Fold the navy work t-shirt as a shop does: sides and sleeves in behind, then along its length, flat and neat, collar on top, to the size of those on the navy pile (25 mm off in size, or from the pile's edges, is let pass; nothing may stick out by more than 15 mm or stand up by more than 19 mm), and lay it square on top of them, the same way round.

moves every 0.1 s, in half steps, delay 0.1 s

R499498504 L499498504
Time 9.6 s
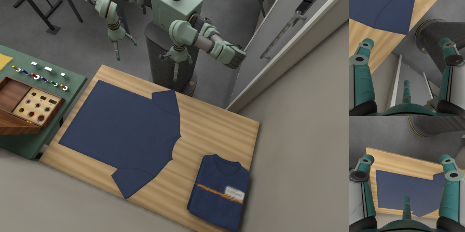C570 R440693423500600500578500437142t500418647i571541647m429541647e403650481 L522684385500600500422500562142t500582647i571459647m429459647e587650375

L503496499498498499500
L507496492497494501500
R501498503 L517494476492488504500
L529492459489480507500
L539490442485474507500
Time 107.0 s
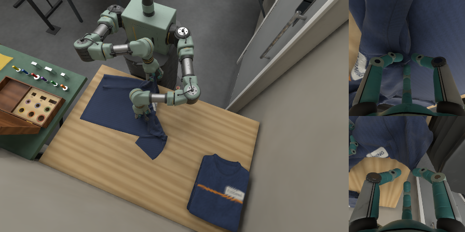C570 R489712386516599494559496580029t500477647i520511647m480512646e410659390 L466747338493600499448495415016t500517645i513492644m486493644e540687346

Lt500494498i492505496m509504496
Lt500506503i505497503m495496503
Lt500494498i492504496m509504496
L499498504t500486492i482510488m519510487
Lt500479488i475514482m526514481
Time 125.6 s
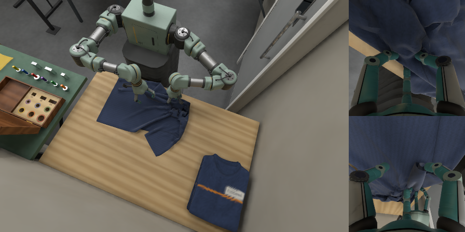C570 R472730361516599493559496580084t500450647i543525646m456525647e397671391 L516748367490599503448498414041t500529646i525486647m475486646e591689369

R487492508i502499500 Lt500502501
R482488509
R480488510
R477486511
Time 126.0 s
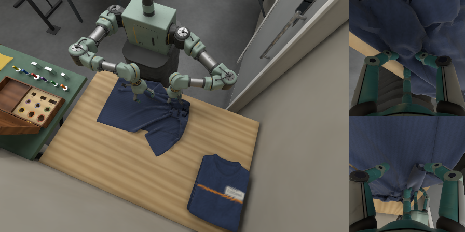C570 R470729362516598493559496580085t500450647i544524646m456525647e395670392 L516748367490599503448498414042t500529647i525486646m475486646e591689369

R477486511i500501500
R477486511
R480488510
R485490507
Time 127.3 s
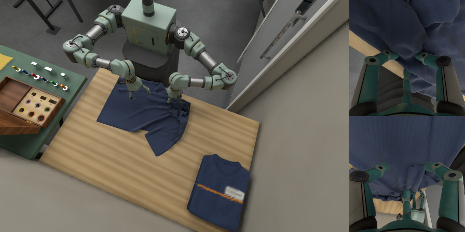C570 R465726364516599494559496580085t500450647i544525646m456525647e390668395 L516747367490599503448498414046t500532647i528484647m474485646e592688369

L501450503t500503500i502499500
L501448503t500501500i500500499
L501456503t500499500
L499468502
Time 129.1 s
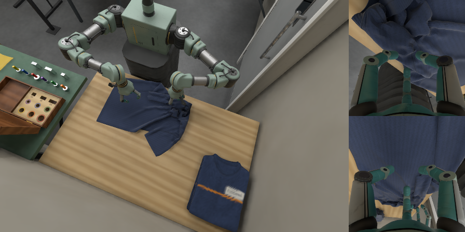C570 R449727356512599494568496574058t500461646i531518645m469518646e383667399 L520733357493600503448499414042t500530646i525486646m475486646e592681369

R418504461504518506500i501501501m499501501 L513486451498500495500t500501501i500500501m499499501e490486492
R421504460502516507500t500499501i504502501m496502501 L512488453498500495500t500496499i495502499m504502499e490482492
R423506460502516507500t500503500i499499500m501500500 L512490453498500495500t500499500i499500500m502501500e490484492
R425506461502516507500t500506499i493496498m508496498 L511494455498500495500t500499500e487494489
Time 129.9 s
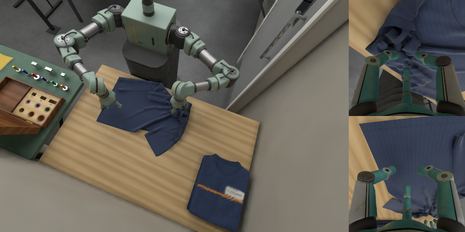C570 R423729343505600498581497558049t500466646i528516646m472516646e379667401 L524731341498600501448500414041t500529647i524486647m475485647e590678367

R430510463502518507500t500507499i492495498m509495498 L511504455497500497500t500497500i498501500m503502500
R430512463502516507500t500499502i503502503m497502503 L512514453t500494498i493504497m507505497
R430516463502516505500t500503500i495497499m505497499 L514524454t500499501i499500501m501501501
R428526462501514503500t500511496i485492494m514491494 L511532462t500497499i495503498m505503498
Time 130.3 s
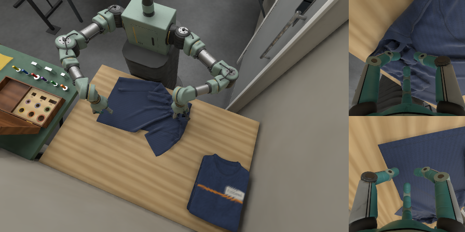C570 R411732336501600500587499550036t500473646i522513645m478513645e381668400 L526733333500600500448500414031t500524646i520488645m480489645e588678366

R427534460499514502500t500503501i498499501m501499501 L507536468t500491497i489507495m511506495
R432546464499514502500t500499501i503502502m497502502 L504540482t500498500i498501500m502501500
R445554470499512502500t500501501i499499501m501500501 L501540490t500495499i494504498m507504498
R464560481500508500500t500499501i504502502m497502502 L501540498t500505503i508495504m492495504
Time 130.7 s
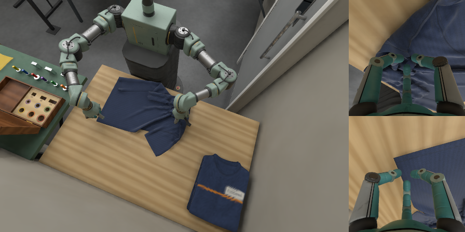C570 R399738329500600500591500543029t500476646i519511645m481511646e383674398 L528739327500600500448500414018t500519645i514492643m486492644e587681365

R481556493i502501501m498501501 L500538500t500504502
R492546499 L499530502
R497532503497502501500 L499520502
R499518504
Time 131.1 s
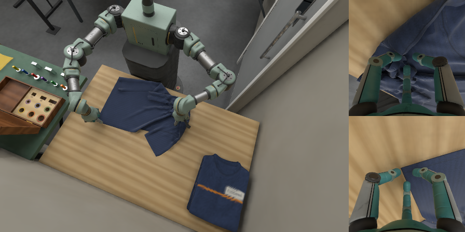C570 R395747327500600501592500540031t500476646i520512646m480512646e384680396 L528746327500600500448500414031t500523647i520488646m480488647e587684365

hold
L499498504
hold
hold
L499494502
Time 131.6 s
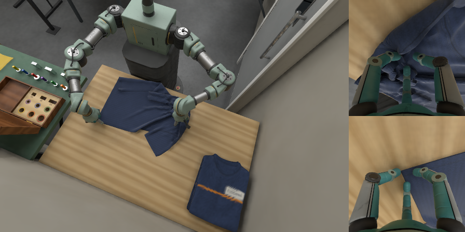C570 R395749327500600500592500539031t500476646i520512646m479512647e384680397 L528747327500600500448500414032t500524647i521488646m479488647e587684365

R501496504 L499490502
R502496505 L500482500
L500478500
R502498507i501501501 L499478496
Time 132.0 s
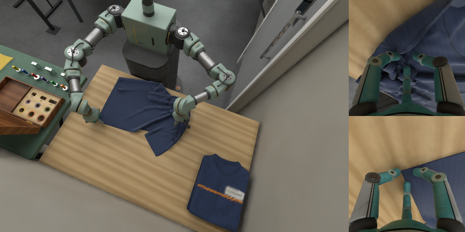C570 R396749327500600500592500539031t500476646i520512646m479512647e384680397 L528745326500600500448500414032t500524647i521488647m479488647e587683365

R502498507 L501482492
R502498507 L501488484
R502498505 L502492477
L501498479
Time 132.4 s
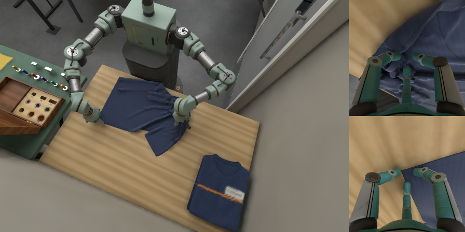C570 R396749328500600500592500539032t500476646i521512647m479512647e383680397 L528743324500600500448500414032t500524647i521488647m479488647e586683364

R501500504 L501504485
R501502504i500500499 L500512494500500500500
L501518498
R499502504i500501500 L500516500
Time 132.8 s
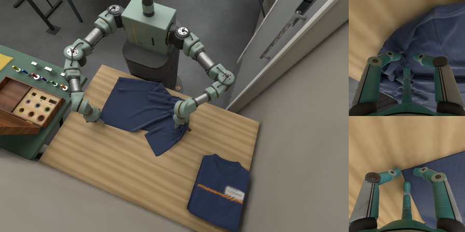C570 R396749328500600500592500539031t500476646i521511646m479512647e383680397 L528745322500600500448500414032t500524647i521488647m479488647e585683364

R499502504 L500512500
L497506501
hold
hold
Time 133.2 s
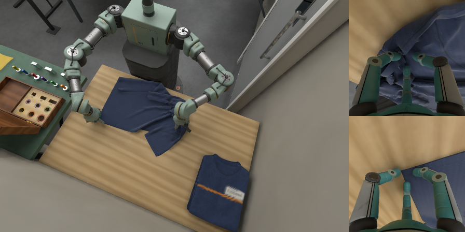C570 R396750328500600500592500539031t500476646i521512646m479512647e383680397 L528747321500600500448500414032t500524647i521488647m479488647e585684363

Rt500503500i498499501m503499500 Lt500497500i497502500m503502500
Rt500503499i497499499m504498498 Lt500496498i496503498m504503498
Rt500503500i498499500m502499500 L499498502t500498500i498502500m502502500
Rt500503499i497498499m504498499 Lt500496498i496502498m504502498
Rt500506498i493496497m508496497 Lt500501501i501499501m499499501
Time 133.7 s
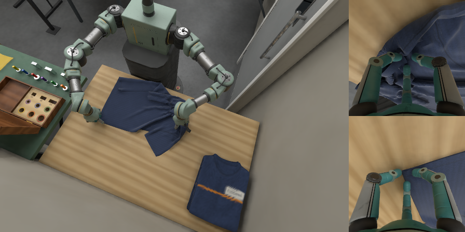C570 R396750328500600500592500539026t500479646i518510645m482511646e383680397 L528747321500600500448500414025t500521646i518490646m482490646e585684363

Rt500510496i488493495m513492494 Li500500501m500499501
Ri489494495 Lt500499501i499501501m501501501
Rt500506498 Lt500497499i496502499m504502499
Rt500504499i495497498m504498498 L501498504t500497500i498501500m502502500
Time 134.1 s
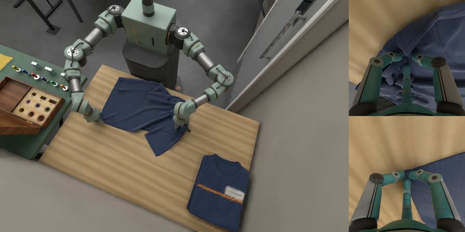C570 R396750328500600500592500540004t500488643i509505641m492504641e383681397 L528747321500600500448500414022t500519646i517490646m483490647e585684363

Lt500497499i496503498m505503498
Rm505498499 Lt500494497i492505496m508505496
Ri496498499m504498499 Lt500490496i488507494m512507494
hold
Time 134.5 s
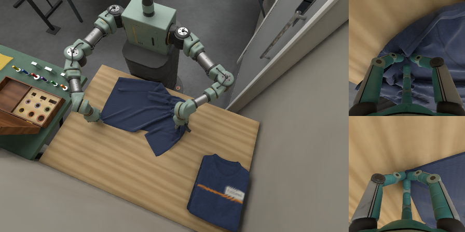C570 R396750328500600500592500539003t500489643i508504642m492504642e383681397 L529747322500600500448500414011t500515644i512494644m489494644e585684364

Rt500504499i494497498m505497498 L497498501i492504496m507504496
Rm506497497 Lt500496499i493503497m507504497
Rt500505498i494497497 L497500501t500495498
Rt500505498i493497497m507497497 Li492503497m508504497
Lm508504496
Rt500505498 Lt500494498i492504496
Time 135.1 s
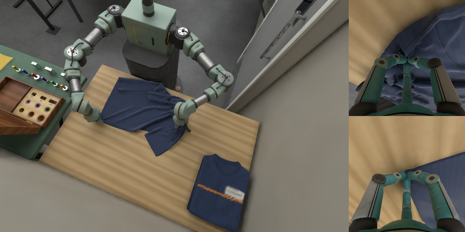C570 R396750328500600500592500539002t500490644i508504643m492504643e383681397 L528748321500600500448500414003t500510644i508496644m492496644e585684363

Ri493496496m508496496 Li491504496
Rt500506497 Lt500494497m509504495
Ri492496496 Lt500494497i491504495m509505495
Lt500493497
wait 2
R497498503 L499494504i490505495m510505495
R493496502 L499490504
R487494500496500501500 L499480502
R483490500 L500470500
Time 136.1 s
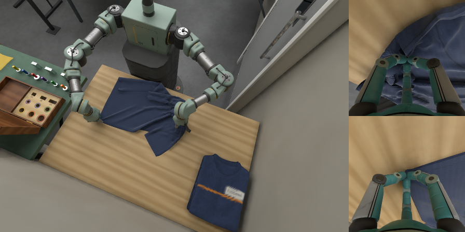C570 R395750327500600499592501539002t500490644i508504643m492503643e383680397 L528746321500600500448500415003t500510645i508496644m492496644e585684363

R477486500491500501500 L501460498t500492496
R473484499491500501500 L503454499
R471488498491500501500 L503454497
R471492498491500501500 L504456495
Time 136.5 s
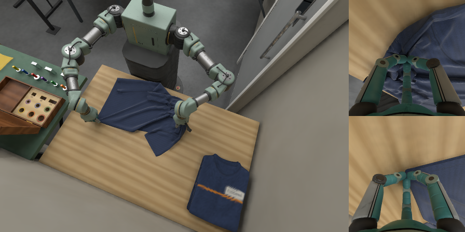C570 R391748327499600494592503539002t500490644i508504643m492503643e380680399 L529739321500600500448500414002t500510645i509496644m492496644e585681363

R469494498493500502500 L503458492
R468496500493500502500 L503460491m510505494
R468496500493500502500 L504462489i489505494
R468496500493500502500 L505464487
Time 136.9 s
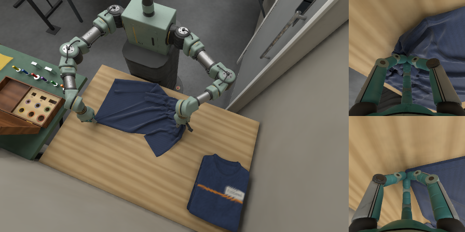C570 R386747326498600490592506539002t500490644i508504643m492503643e377680401 L530733319500600500448500414002t500509645i509496644m492496644e585678363

R469496498493500502500 L506466483
R466496499493500502500 L505466479
R466496499493500502500 L507468473
R466496499493500502500 L507470468
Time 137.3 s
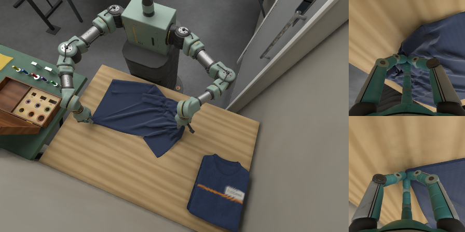C570 R380747325497599487592508539002t500490644i508504643m492503643e375680403 L531728314500600500448500414002t500509645i509496645m492496644e583675362

R471498498493500502500 L507474468
R473498499493500502500 L508478471
R478498501 L505482479
R485496501 L503488484
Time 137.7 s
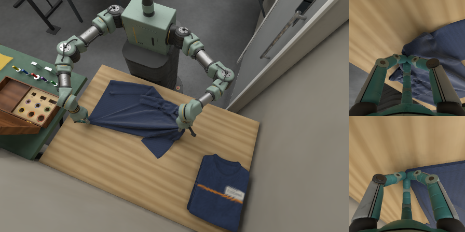C570 R376747324496599484592510539002t500490644i508504643m492504643e373680404 L532725309500600500448500414002t500509645i509496645m493496644e581673361

R493496502498500499500
L501494498
hold
hold
hold
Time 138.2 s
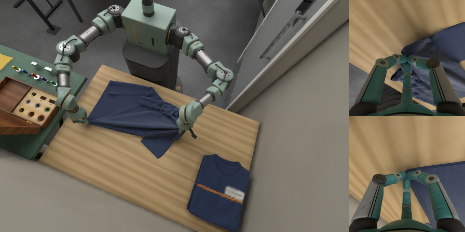C570 R375747324496598483592510539002t500490644i508504643m492504643e372681405 L532725308500600500448500414002t500509645i509496645m493496644e580673360

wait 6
R496498505 L498498499
R494498504 L498498495
R490498505497500501500 L496500486
R486498504 L495502477
R480498502497500503500 L495506471
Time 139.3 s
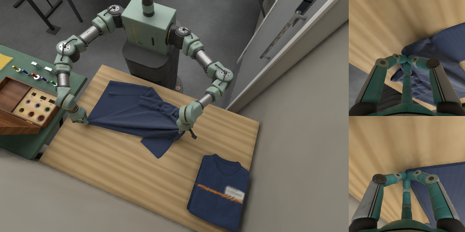C570 R375747324496598482592511539002t500490644i508504643m492504643e372681405 L532725307500600500448500414002t500509645i509496645m493496644e578673359

R476498502497500503500 L492510468
R476498502495500502500 L493514470
R476496502 L494516475
R478496503496500501500 L495518479
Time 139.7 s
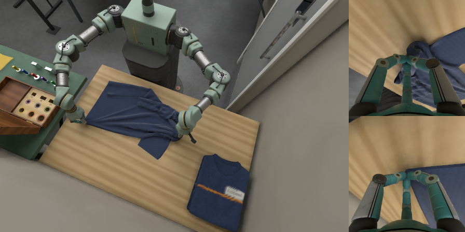C570 R371747324495598481591513539002t500490644i508504643m492503643e370681406 L531727301500600500448500414001t500508644i509497645m492496644e574674357

R477496500497500503500 L494520481
R477498500495500502500 L493524483
R477500500 L495528483
R477500500496500501500 L496532486
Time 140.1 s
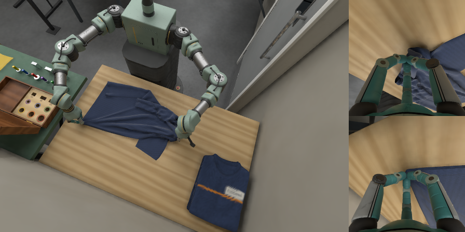C570 R367747323493597478591515538002t500490644i508504643m492504643e369681407 L530732297500600500448500414001t500508644i509497645m492497644e571676355

R477502500496500501500 L496534488
R479502499495500502500 L496534492
R481502500 L498532495
R485500499 L498524499
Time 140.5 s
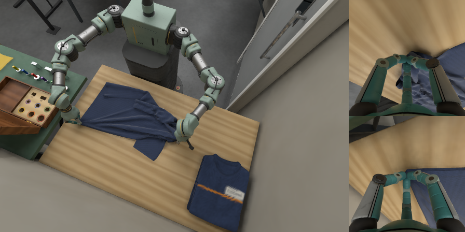C570 R363748323493597476591516538002t500490644i508504643m492504643e369682408 L530738295500600500448500414001t500508644i509497645m492497644e569679354

R489500500 L497516501
L499508502
R499498504498500499500
hold
